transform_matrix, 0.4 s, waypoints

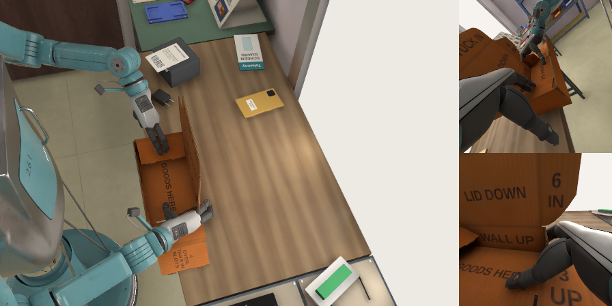R 435 -63 813, 23 71 -67, 97 -17 15, 92, tips 29 -8 123, 21 101 125, 4 98 125. L 387 152 855, 8 -12 -99, -29 95 -13, 96, tips 15 12 123, 21 -104 125, 4 -105 125. Base. Camera 330 -554 1883, 21 49 -84, 95 -29 6
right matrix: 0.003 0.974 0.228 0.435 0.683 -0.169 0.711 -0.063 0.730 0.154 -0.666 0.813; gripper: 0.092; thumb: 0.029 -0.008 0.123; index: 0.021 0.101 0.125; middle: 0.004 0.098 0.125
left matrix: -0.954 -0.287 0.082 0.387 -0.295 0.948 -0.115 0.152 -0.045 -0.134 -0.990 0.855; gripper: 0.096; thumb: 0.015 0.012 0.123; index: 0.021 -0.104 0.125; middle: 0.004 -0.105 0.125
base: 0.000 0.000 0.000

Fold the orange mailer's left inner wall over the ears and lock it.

right matrix: -0.011 0.972 0.236 0.433 0.699 -0.161 0.697 -0.064 0.715 0.173 -0.678 0.804; gripper: 0.077; thumb: 0.015 -0.004 0.125; index: 0.021 0.098 0.125
left matrix: -0.996 -0.031 0.080 0.399 -0.034 0.999 -0.027 0.155 -0.079 -0.029 -0.996 0.855; index: 0.021 -0.106 0.124; middle: 0.005 -0.102 0.125
